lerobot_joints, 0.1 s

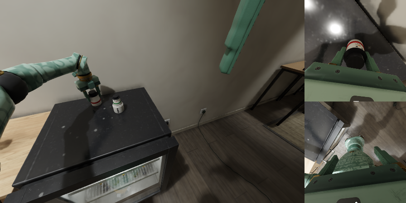R joints 150 25 -86 96 -92 136 -150, 338 -84 1270, 0 0 -100, 0 -100 0, 110. L joints 108 55 -108 53 -110 101 -147, 571 526 931, 0 -1 -100, 93 -37 1, 56. Torso joints 268. Base. Camera 177 27 1315, 75 24 -62, 31 -95 0
{"right_j1.pos": 150.2, "right_j2.pos": 25.0, "right_j3.pos": -85.9, "right_j4.pos": 96.2, "right_j5.pos": -91.8, "right_j6.pos": 135.9, "right_j7.pos": -150.3, "right_grip.pos": 100, "left_j1.pos": 108.3, "left_j2.pos": 55.1, "left_j3.pos": -107.6, "left_j4.pos": 52.7, "left_j5.pos": -110.0, "left_j6.pos": 101.0, "left_j7.pos": -146.8, "left_grip.pos": 51, "t1.pos": 268.5, "forward.pos": 0.0, "left.pos": 0.0, "turn_left.pos": 0.0}

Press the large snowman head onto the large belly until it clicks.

{"right_j1.pos": 150.2, "right_j2.pos": 25.0, "right_j3.pos": -85.9, "right_j4.pos": 96.2, "right_j5.pos": -91.7, "right_j6.pos": 135.9, "right_j7.pos": -150.3, "right_grip.pos": 100, "left_j1.pos": 111.0, "left_j2.pos": 55.3, "left_j3.pos": -108.3, "left_j4.pos": 53.7, "left_j5.pos": -111.1, "left_j6.pos": 103.7, "left_j7.pos": -146.3, "left_grip.pos": 40, "t1.pos": 268.5, "forward.pos": -0.2, "left.pos": 0.0, "turn_left.pos": 0.0}
